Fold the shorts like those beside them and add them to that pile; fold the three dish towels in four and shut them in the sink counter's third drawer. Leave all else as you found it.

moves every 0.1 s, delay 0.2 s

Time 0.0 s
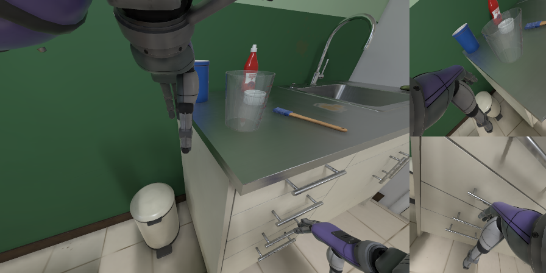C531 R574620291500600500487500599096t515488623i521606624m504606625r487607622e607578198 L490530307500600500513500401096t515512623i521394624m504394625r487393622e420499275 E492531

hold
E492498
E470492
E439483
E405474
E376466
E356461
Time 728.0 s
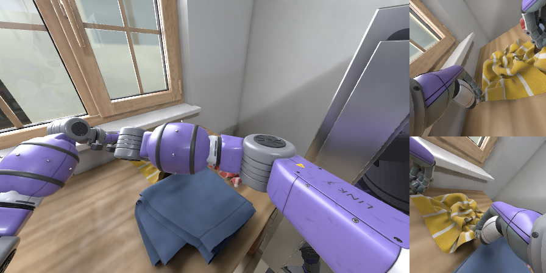C531 R461592349500599513527488596000t514549620i519557625m504554624r487551622e529549304 L417593366499599515460513409000t516456622i520441625m504445624r488448621e406572268 E491531

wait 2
R500497500 L500498500
R500492500e498507496 L500492500e502494500
R500484500e496509492 L500484500e503486500
R500479500501500500500e495504490 L500477501501500500500e504480500
R500473500e494497490 L500472500e504476501
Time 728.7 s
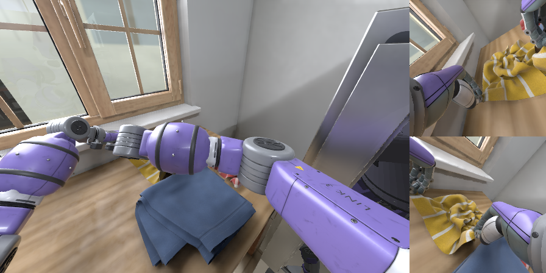C531 R461591349500599512527488596000t514549620i519557625m504554624r487551622e528553303 L417592367499599515460514409000t516456622i520441625m504445624r488448621e407571269 E491531

R500470501e493493490 L500469500e504474501
R500474500e494490491 L500473500e503475501
R500479500e496488492 L500479500e503477500
R500480500e496487492 L500480500e504478499
R500480500e495487491 L500480500e504478499
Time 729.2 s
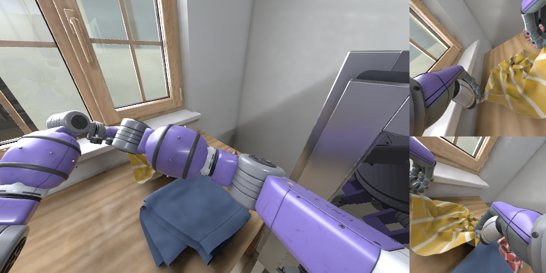C531 R461588352500599513527487595000t514549620i519557625m504554624r487551622e525561301 L417590370499599516460514409000t516456622i520441625m504445624r488448621e408570272 E491531

R500480500501500500500e495487490 L500479500e504477499
R500480500e495487490 L500479500501500500500e504476498
R500480500e495485488 L500480500e505475498
R500480500e493485486 L500481500500500500500e507473498
R500484500e492487484 L500485500e509473499
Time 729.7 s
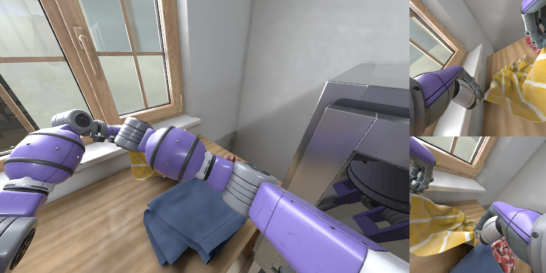C531 R460589357500599514527487595000t514549620i519557625m504554624r487551622e522567301 L416591375499599517460515410000t516456622i520441625m504445624r488448621e410571276 E491531

R500492499499500500500e492491483 L500493499499500500500e509477498
R500500499e492499486 L500501499e507488499
R500505499499500499500e495505493 L500505499499500500500e503498500
R500503500 L500503500
hold
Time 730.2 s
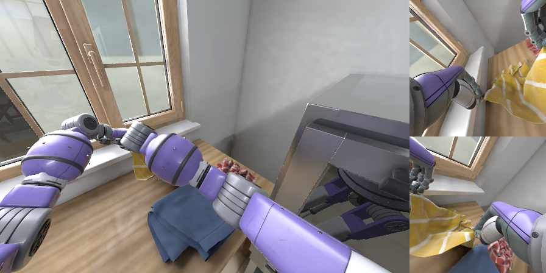C531 R460596360501599512527488596000t514549620i519557625m504554624r487551622e518571297 L415597378499599515460513409000t516456622i520441625m504445624r488448621e413570279 E491531

hold
hold
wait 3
B499501500
B498503500
B496506500
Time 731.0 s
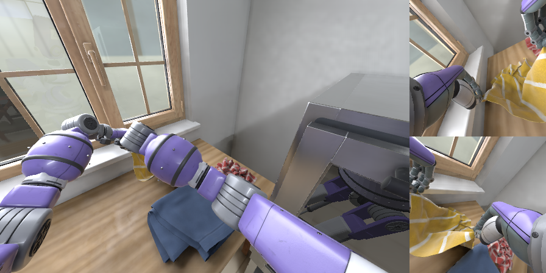C531 R460595360501599512527488596000t514549620i519557625m504554624r487551622e518571297 L415596378499599515460514409000t516456622i520441625m504445624r488448621e413569279 E491531

B493510500
B490514500
B488518500
B486522500
B483526500
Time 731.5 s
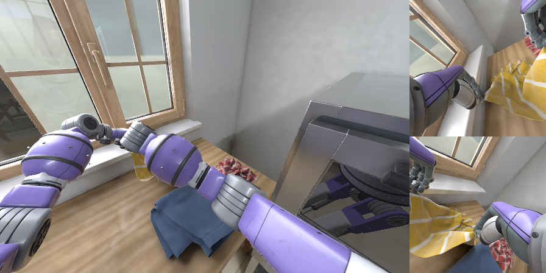C531 R460595360501599512527488596000t514549620i519557625m504554624r487551622e517571296 L415596378499599515460514409000t516456622i520441625m504445624r488448621e412569278 E491531

B481529500
B479531499
B477534499
B476536500
B475537500
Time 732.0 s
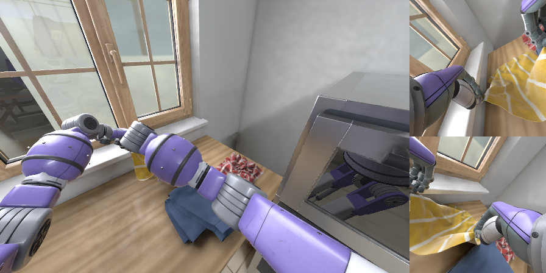C531 R460595360501599512527488596000t514549620i519557625m504554624r487551622e516571295 L415596378499599515460514409000t516456622i520441625m504445624r488448621e411569277 E491531

B474539500
B474539499
B474539499
B474539500
B475539500
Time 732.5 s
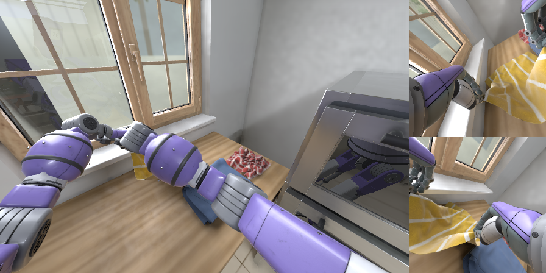C531 R460594360501599513527488596000t515550620i519558626m504554624r487551622e516571296 L415596378499599515460514409000t516456622i520441625m504445624r488448621e411569278 E491531

B476537500
B476535500
B477533500
B479531499
B481529499
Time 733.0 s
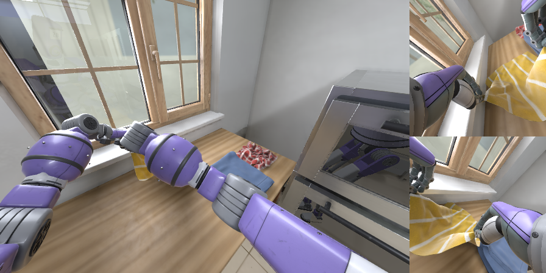C531 R460595360501599512527488596000t514550620i519558626m504554624r487551622e516571296 L415596378499599515460514409000t516456622i520441625m504445624r488448621e412569278 E491531

B483525500
B485522500
B488519500
B490515500
B493511500
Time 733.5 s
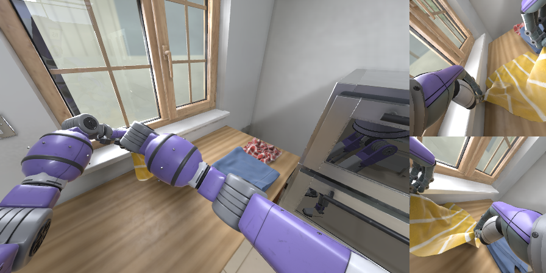C531 R460594360501599513527488596000t515550620i519558626m504554624r487551622e517571297 L415596378499599515460514409000t516456622i520441625m504445624r488448621e412569278 E491531

B496507500
B498502501
B493498508
B483495520
B471493533
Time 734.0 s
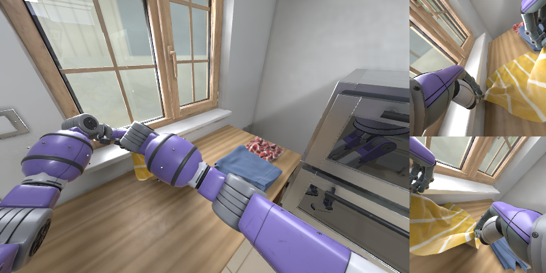C531 R460595360501599512527488596000t515550620i519558626m504554624r487551622e518571296 L415596378499599515460513409000t516456622i520441625m504445624r488448621e413569278 E491531

B460490545
B451488556
B443485566
Ri501481492 B438483572
B437481574
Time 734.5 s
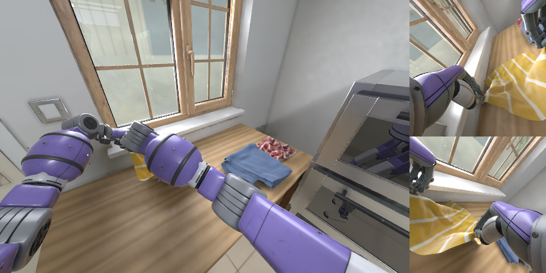C531 R460595360501599512527488596000t515550620i519558626m504554624r487551622e517571294 L415596378499599515460513409000t516456622i520441625m504445624r488448621e413569273 E491531

B436481575
Rt503516492 B437481574
B442483569
B448485562
Rr500499500 B454488554
